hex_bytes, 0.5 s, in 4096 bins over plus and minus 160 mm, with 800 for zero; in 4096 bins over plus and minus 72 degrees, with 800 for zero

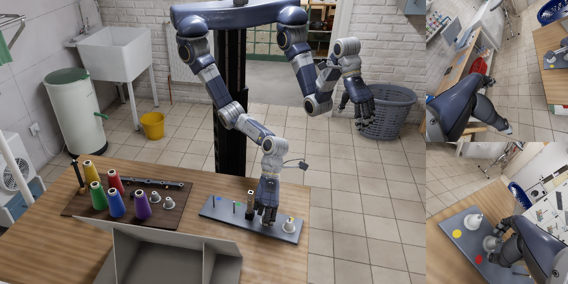R 152 842 767, -14 99 1, -14 0 -99, 45, tips 15 17 125, 24 77 125, 6 76 125, -10 40 64, -21 38 58. L 448 592 973, 0 100 0, -26 0 97, 96, tips 15 12 123, 21 -106 124, 4 -106 125, -13 -107 122, -28 -104 102. Base. Camera 1756, -2 57 82, 100 4 0

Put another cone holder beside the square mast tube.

6E87FF3408018228348A48008008008008008008008008008008008007F9807814800800800800800800000800800800800800800800800800800800800800800800800800800
